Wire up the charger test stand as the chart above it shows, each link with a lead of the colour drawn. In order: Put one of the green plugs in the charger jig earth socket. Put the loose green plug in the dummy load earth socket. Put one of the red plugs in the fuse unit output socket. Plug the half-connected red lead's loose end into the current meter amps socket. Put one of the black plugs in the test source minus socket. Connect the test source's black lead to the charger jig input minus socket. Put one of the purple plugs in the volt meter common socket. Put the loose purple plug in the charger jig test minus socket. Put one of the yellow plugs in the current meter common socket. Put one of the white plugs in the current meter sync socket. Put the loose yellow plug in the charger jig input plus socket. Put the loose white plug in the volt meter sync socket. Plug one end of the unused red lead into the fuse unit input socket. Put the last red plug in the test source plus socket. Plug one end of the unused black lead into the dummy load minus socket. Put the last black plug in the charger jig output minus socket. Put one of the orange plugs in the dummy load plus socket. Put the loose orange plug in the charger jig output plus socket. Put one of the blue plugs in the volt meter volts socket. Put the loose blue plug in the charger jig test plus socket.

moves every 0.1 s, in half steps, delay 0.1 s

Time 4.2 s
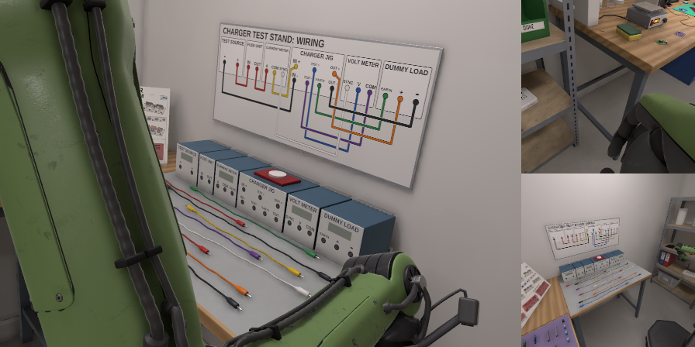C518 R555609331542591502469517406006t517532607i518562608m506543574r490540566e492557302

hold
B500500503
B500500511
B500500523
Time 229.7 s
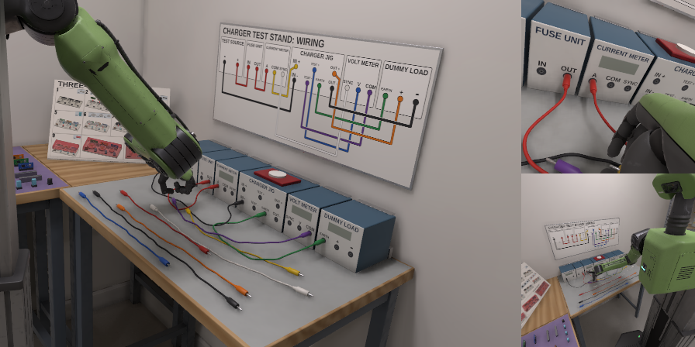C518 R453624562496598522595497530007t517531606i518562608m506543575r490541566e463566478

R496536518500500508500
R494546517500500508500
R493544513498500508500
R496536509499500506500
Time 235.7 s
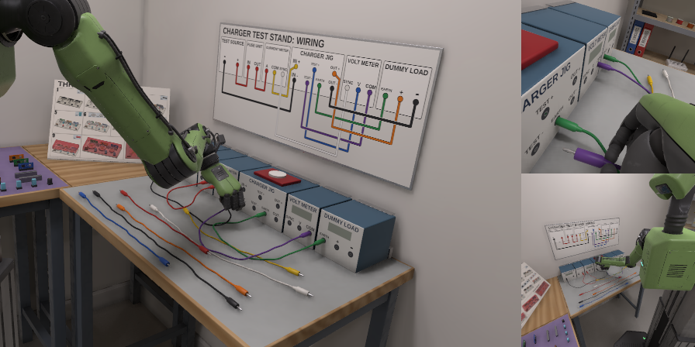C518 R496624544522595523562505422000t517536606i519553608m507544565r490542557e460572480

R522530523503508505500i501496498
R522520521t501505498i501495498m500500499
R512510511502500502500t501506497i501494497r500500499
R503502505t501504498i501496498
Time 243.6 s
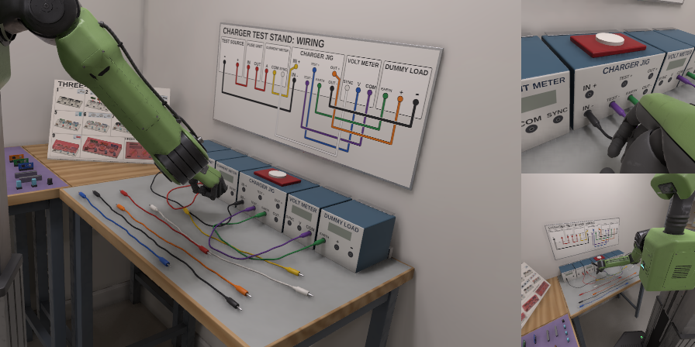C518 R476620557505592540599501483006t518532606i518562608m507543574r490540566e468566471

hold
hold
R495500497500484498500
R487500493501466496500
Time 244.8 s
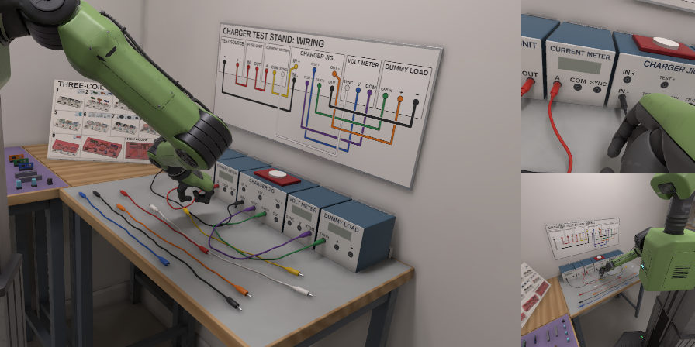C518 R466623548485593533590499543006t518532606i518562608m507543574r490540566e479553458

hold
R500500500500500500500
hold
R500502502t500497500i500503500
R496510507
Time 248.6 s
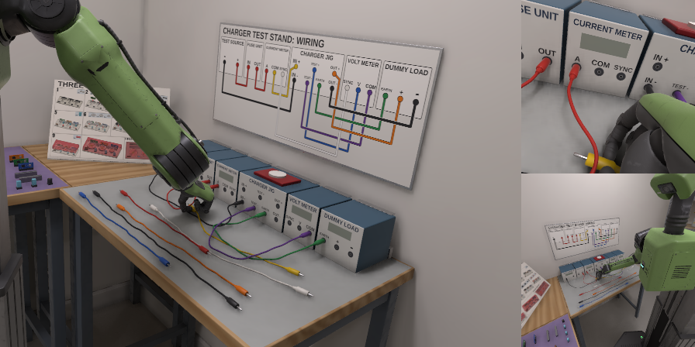C518 R470633558488595529588497547000t518534607i520554609m507543568r490540560e469565464

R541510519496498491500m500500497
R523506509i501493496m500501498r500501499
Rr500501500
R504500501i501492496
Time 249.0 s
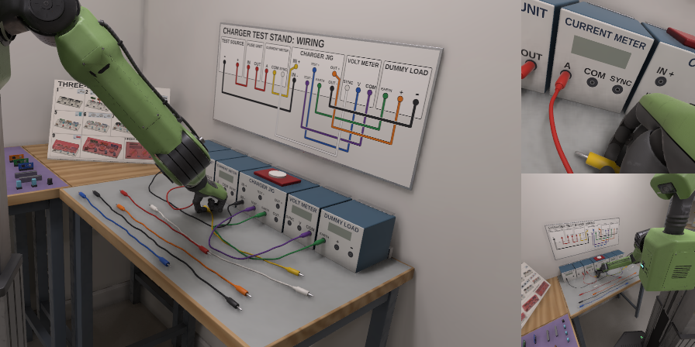C518 R477635561493596526587493548001t518534607i519555609m507544565r490541558e469566467

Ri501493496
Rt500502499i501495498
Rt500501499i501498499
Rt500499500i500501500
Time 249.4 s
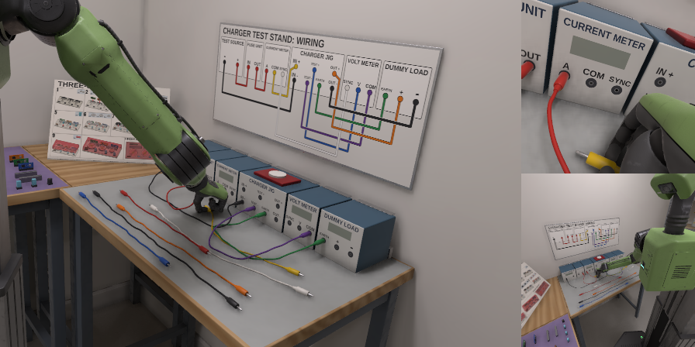C518 R478635562493596527587493548001t518534607i518555610m507544565r490542558e469565467

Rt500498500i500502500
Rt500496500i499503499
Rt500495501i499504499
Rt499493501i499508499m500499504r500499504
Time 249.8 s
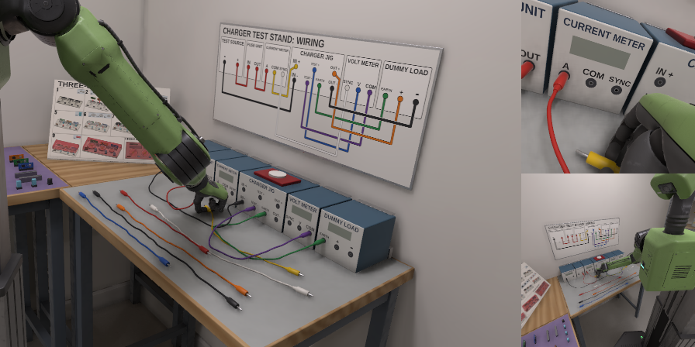C518 R478635561493596526588493548005t518531606i518558609m507544565r490542558e469565467

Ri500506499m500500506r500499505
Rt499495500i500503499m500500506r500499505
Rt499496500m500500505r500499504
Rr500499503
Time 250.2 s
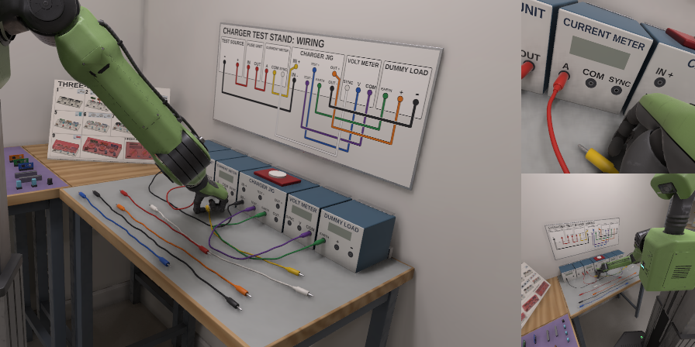C518 R478635561493596527588493548013t518526606i518564608m507544571r490541563e469566467

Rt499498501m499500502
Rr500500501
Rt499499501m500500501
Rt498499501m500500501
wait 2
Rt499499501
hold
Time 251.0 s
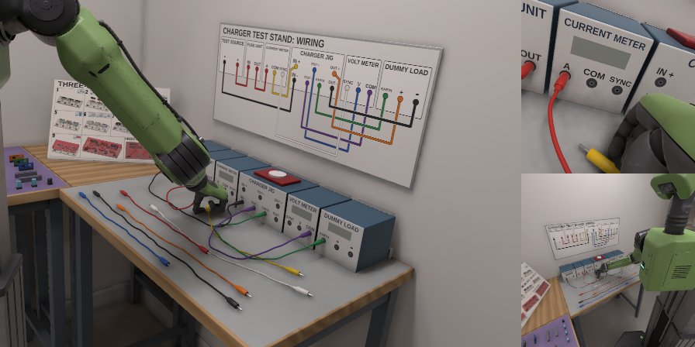C518 R477634562493596527588493548012t517527606i518564608m506544574r490540566e469566467

hold
Rt499499501
hold
hold
Rt499500501
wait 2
Rt499499501
hold
R505498497
R510482490502500498500
R515464479503500495500t500499501
R516462471t501501500
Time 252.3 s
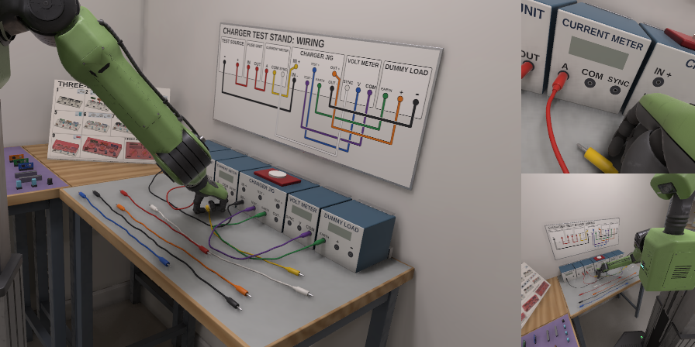C518 R479632560494596528588492548013t516526607i518564608m506544574r490540566e473562465

R513476466t501504499
R509490477
hold
R500500500500500500500
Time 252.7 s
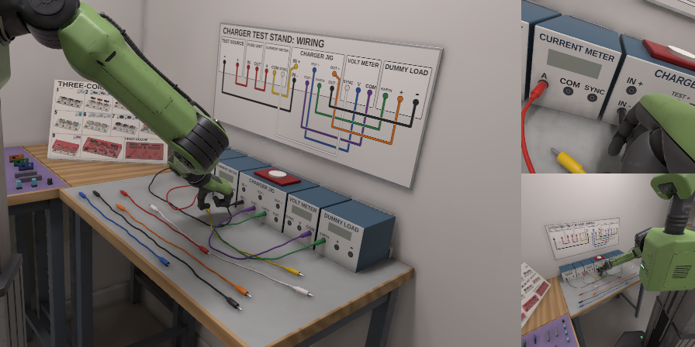C518 R481628555496596528587490548010t517529606i518564608m506544574r490540566e478555463

hold
Rt500502500i500498500
R498502502502506502500t500501499i500498499
R497504505501512504500t500501500i500498500
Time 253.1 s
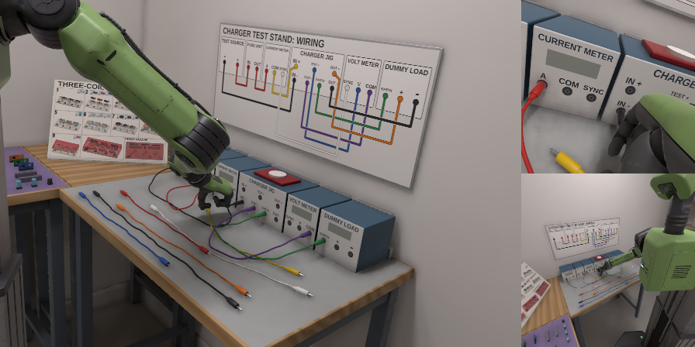C518 R481628555495596529588490546007t517531606i518563608m506544574r490540566e477556463

R494508507503518507500t500501499i500497499
R492510511503520507500t500501500i500499500
R492512511502520509500
R490514510502518509500t500500501i500501500
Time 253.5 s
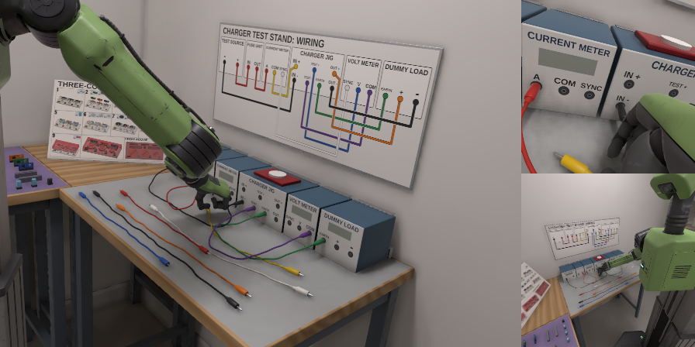C518 R480630557495595531594494534006t517532606i518561607m506544574r490540566e473561464

R490516508500516508500
R491520506501512506500
R493520505501508506500
R495518503499504504500
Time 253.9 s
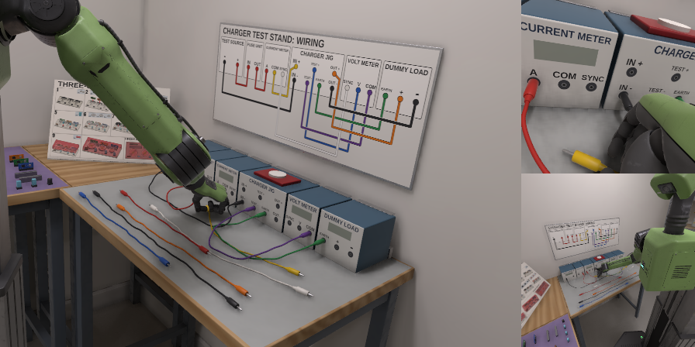C518 R478634558493594532597499526006t517532606i518562607m506544574r490540566e468566466

R498510502
hold
hold
Rt500503501i500496501
Rt500504501
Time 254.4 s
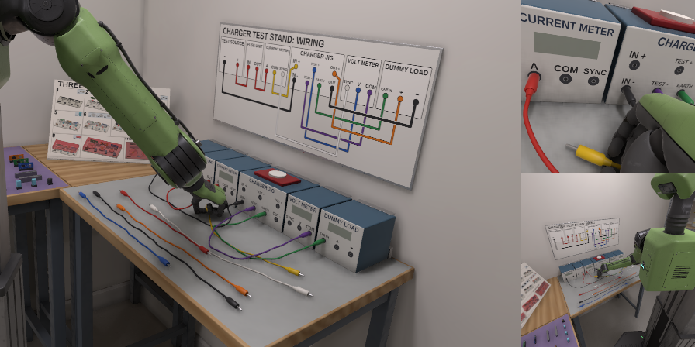C518 R477635559492594532597500525005t517533606i518562607m506544574r490540566e467567467

Ri500495501
R502504498i501495500
Ri501495500
Rt500501500i501495500
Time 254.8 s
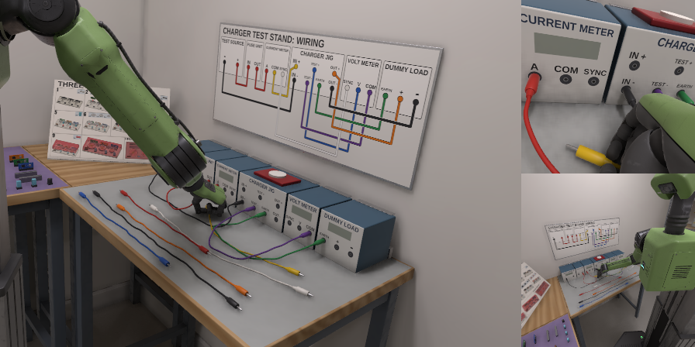C518 R477635559492594532597500525000t518537606i519557608m506544574r490540566e467567467

Rt500497500i500499500
Rt500501498i500496498m500500499r500500499
Rt500505497i501494496m500500497r500500497
Rt500508497i501493496
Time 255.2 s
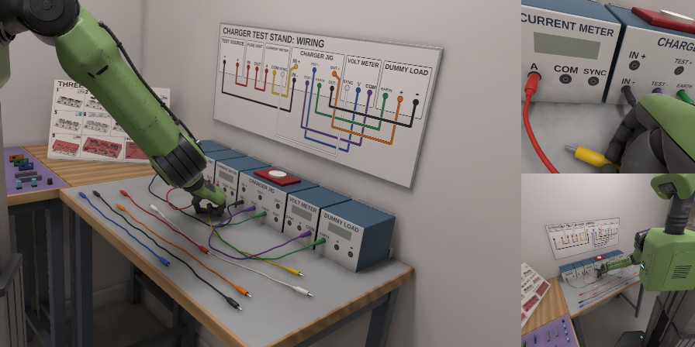C518 R477635559492594532597500525000t518536605i519554607m506544574r490540565e467567467

R500498498m500500497r500500497
R500482498500500498500m500500497r500500497
R500464498503500496500t500505498i501494498m500500497
R498448500504500493500t500503499i500496499m500500497r500500497
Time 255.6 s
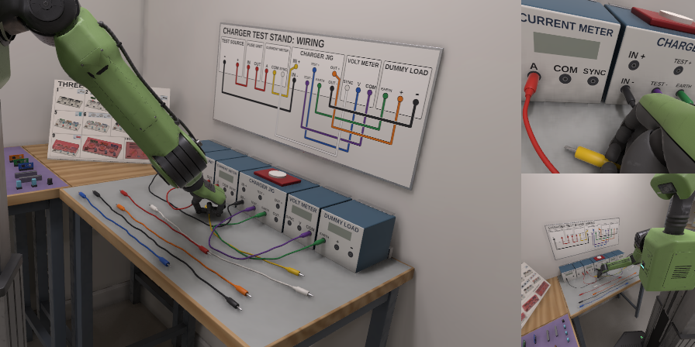C518 R477633558493594532597499525000t518538606i519553607m506544570r490540561e469565466

R498442500504502493500m500500497r500501497
R498460500i501496498m500500497
R500484500r500501499
R500500500500500500500m500501499r500501500
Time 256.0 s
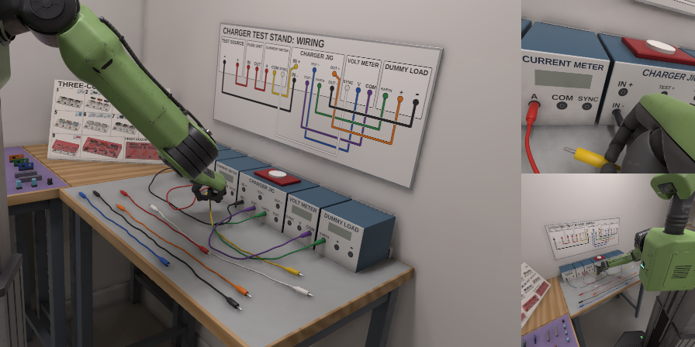C518 R477624558497594534597494524000t517537606i519553608m506544566r490541558e473561466

hold
R500500500
R500498502500504500500
R501496504502516502500
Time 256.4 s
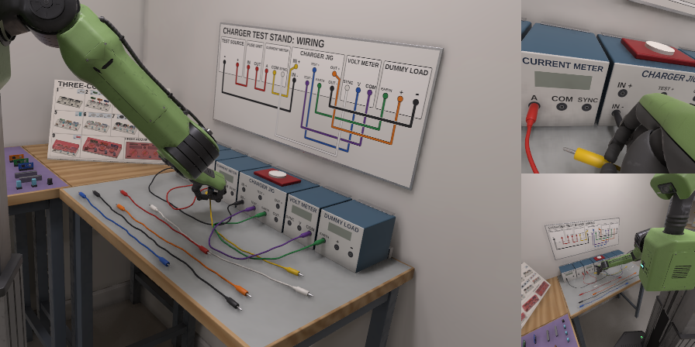C518 R477624558497594534597494524000t517537606i519553608m506545565r490542558e473562466

R503496507503530507500
R502496511504544509500
R501494515506550511500
R499492514506554511500
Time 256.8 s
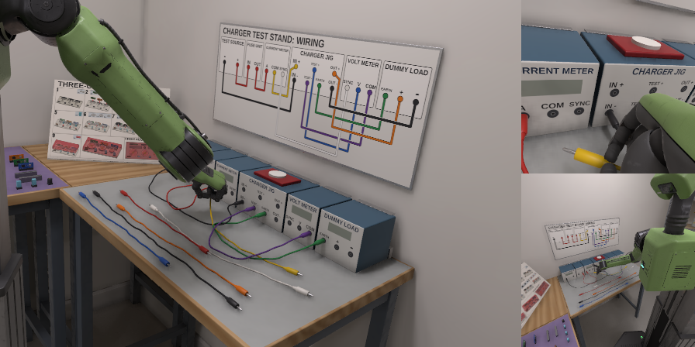C518 R478623560501593537600499500000t517537606i519553608m506545565r490542558e467567472

R499490514504554511500
R497490514502556511500
R492490517502556511500
R488492518500554510500
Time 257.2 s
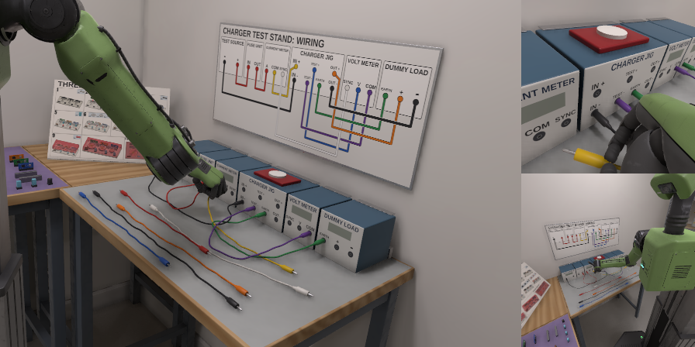C518 R478622563509592538592507462000t517537606i519553608m506545565r490542558e459571483

R483494521500554510500
R477498524500552512500
R478508528498544512500
R490520529498530510500
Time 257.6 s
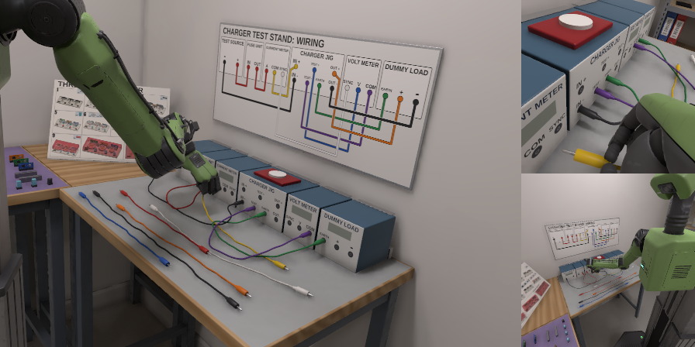C518 R474621568514593533571514431000t517537606i519553608m506545565r490542558e449572498

R505526527498516508500
R516522524501506504500
R517512518502502502500
hold
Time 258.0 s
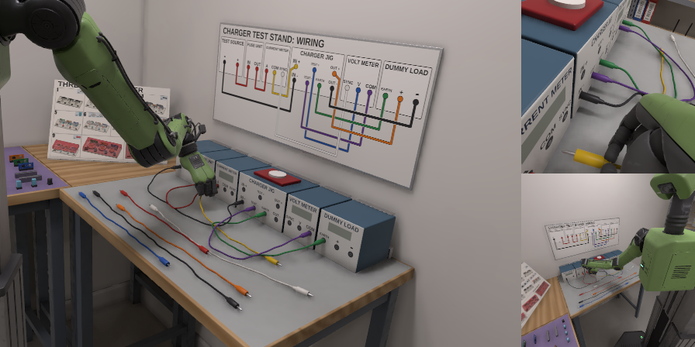C518 R475626573513594531563516424000t517537606i519553608m506545565r490542558e446570505

R502500502
hold
hold
hold
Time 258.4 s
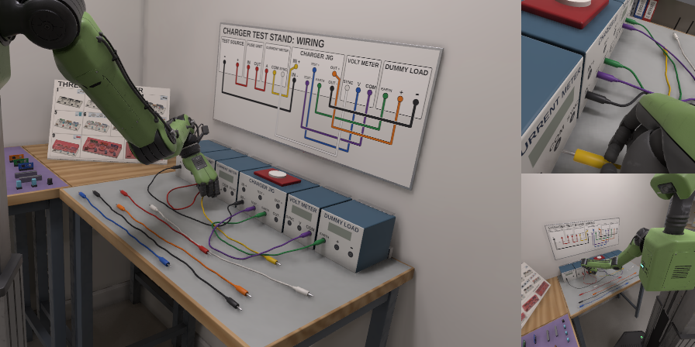C518 R476626574513594531562517424000t517537606i519553608m506545565r490542558e446569506

R502500500498508502500
R504500501496514501500
R504500503496512501500
R504500503
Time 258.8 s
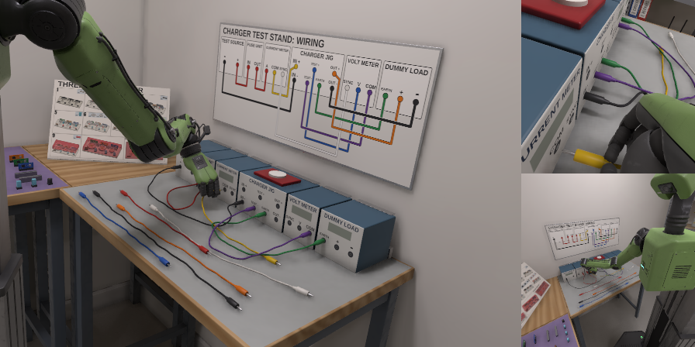C518 R476626574514595529558516420000t517537606i519553608m506545565r490542558e445568509

R505498503
R507498506
R507498506500500500500
R505500505
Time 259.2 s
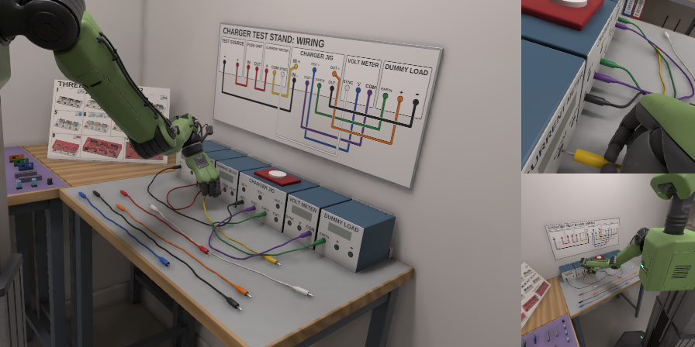C518 R478626575514595528557516419000t517537606i519553608m506545565r490542558e445567510

hold
hold
hold
R505500505500500502500
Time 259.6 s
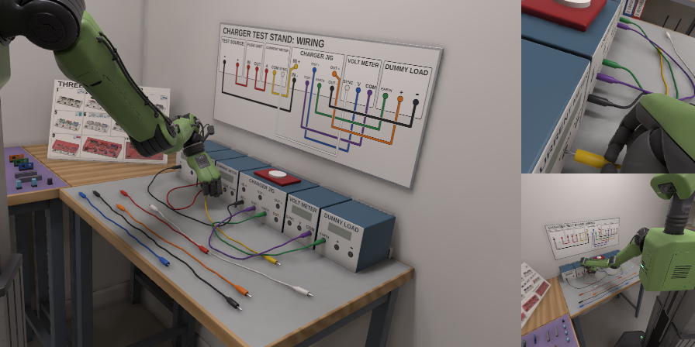C518 R478626575514595528557516419000t517537606i519553608m506545565r490542558e445566510

R510498512
R513496515500502502500t501504498
R515498515t501505498i500495497m500500499r500501499
R517498516502500502500i501494497
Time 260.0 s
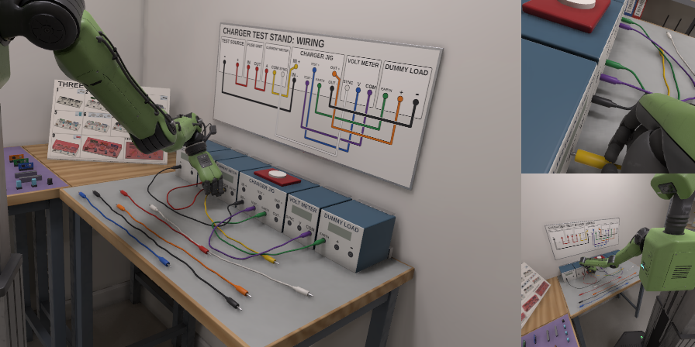C518 R479626576513595528556516419000t516537606i519554608m506545565r490542558e445564514

R517496516t503506497i502493496m500500498r499501498
R515496515t503507497
R515494515504500501500t504508497i501491495
hold
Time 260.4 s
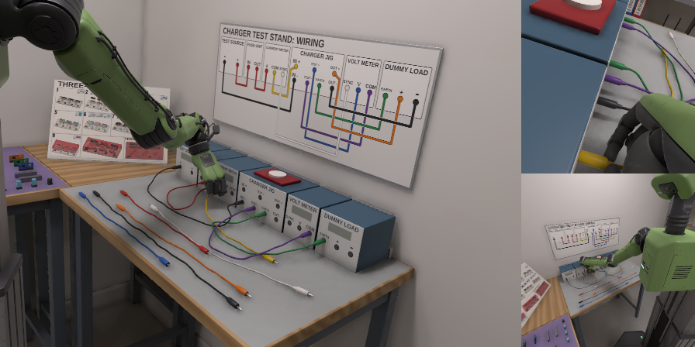C518 R481626578512595528556517419000t513538605i520555609m506545563r489543556e444563515

Ri501490494
R505498505500498500500
R498500498
R496500497500500500500
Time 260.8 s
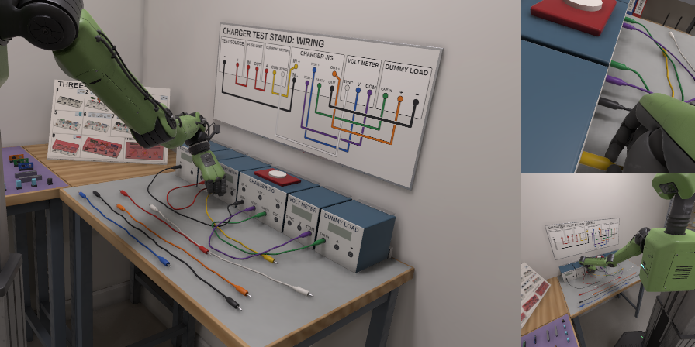C518 R481625578512595528556517419000t513538606i519555609m506545563r489543556e445563514

R498500500500500500500
hold
hold
Rt504507497i502492495r500500501
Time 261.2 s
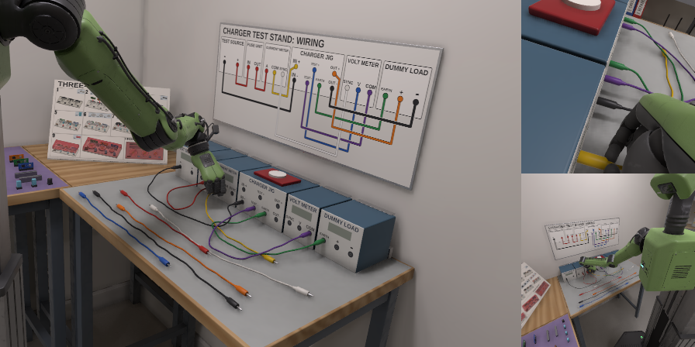C518 R481626577512595528556517419000t514538606i519554609m506545563r489543556e445564514

Rt504502498i501498497m500498503r501498504
Rt503496501i499505499m500498508r501497507
Rt503493502i499508499m500500507r500499505
Rt503493502i498508500m500500506r500499506
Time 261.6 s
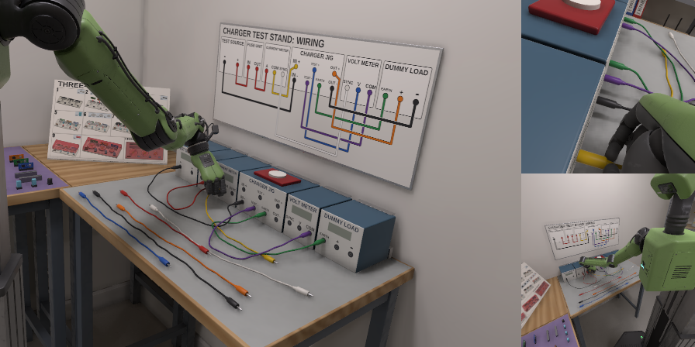C518 R480625578512595528556517419000t516535606i519558608m506543570r490541562e445564514

Rt501496500m500500502
Rt500499499i499501500m500500504
Rm500500502
R497488495500500498500i500499500
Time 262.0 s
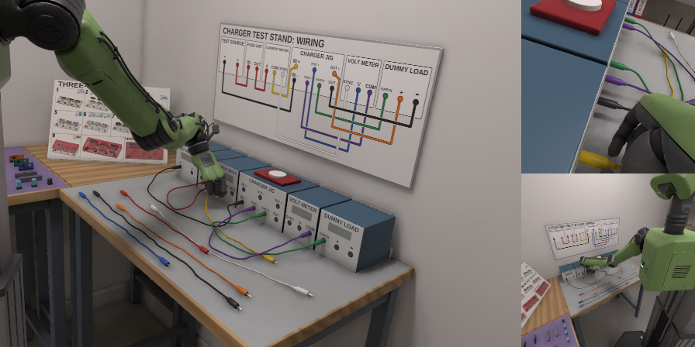C518 R481626578512595528556517419007t518531607i518563608m506543574r490540566e445564514

R492466490499500496500m500501501
R483450484500494492500
R472444480502486492500
R459454479503474495500
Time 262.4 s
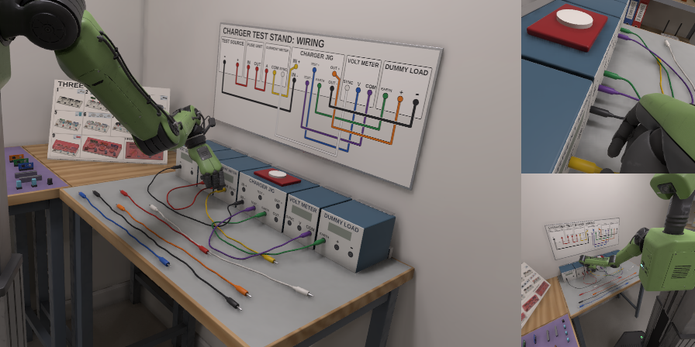C518 R477617575515594529560514422007t518531606i518562608m506544574r490540566e447567508

R448470487505460497500
R442486492504450501500
R444492494504444501500
R450490494502444500500
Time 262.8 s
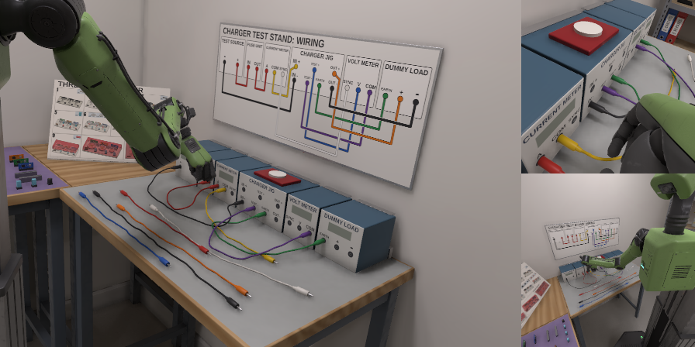C518 R466612573505593536582516446007t518531606i518562608m506544574r490540566e450572497

R457486493500444498500
R461484492501446496500
R466486489501446494500
R470486488500452492500
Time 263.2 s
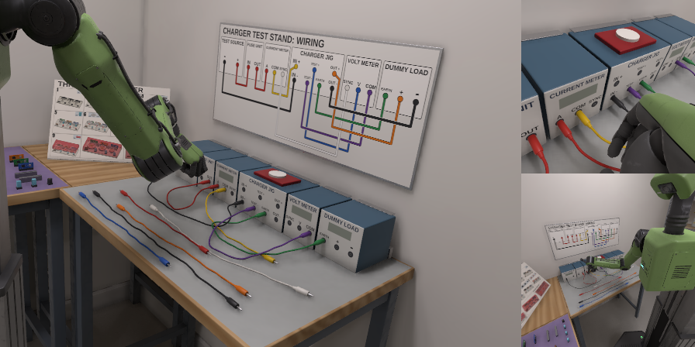C518 R458609571494593536597513481007t518531606i518562608m506544574r490540566e453574487

R474488488500458492500
R481492494501470494500
hold
hold
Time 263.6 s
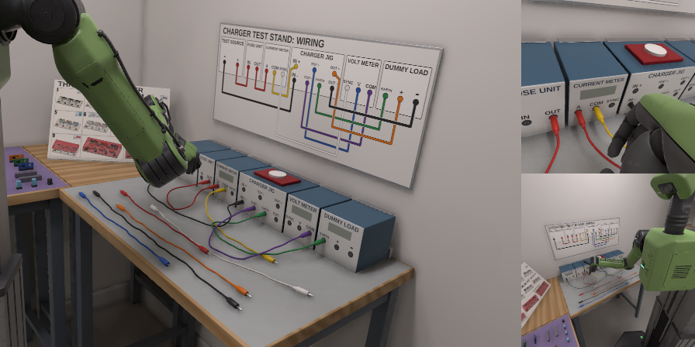C518 R454607569491593534600509503007t518531606i518562608m506544574r490540566e456574482

R498500500
hold
hold
B500500495
B500500481
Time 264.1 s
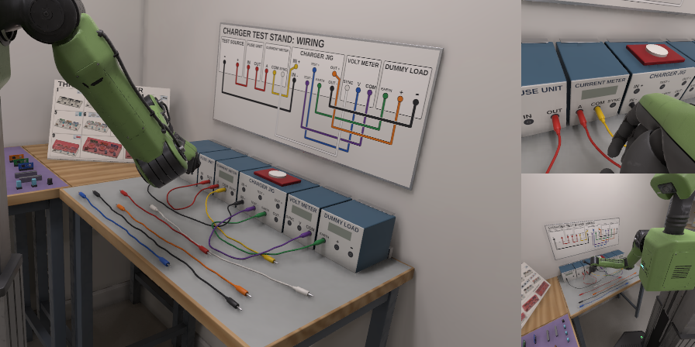C518 R454607569491593534600509502007t518531606i518562608m506544574r490540566e456574482

B500500464
R502500498 B500500453
B500500457
B500500472
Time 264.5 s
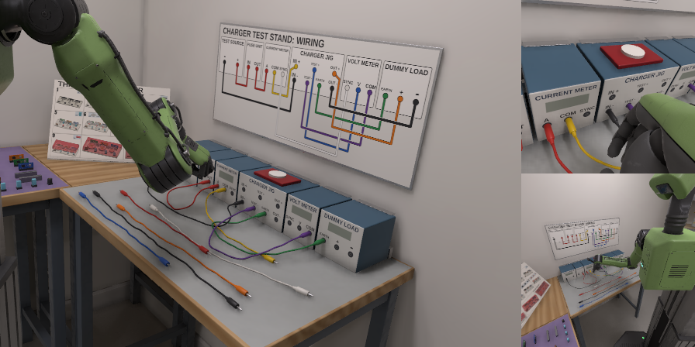C518 R469608559495593535599509491007t518531606i518562608m506544574r490540566e461574472

hold
R495500503
hold
hold
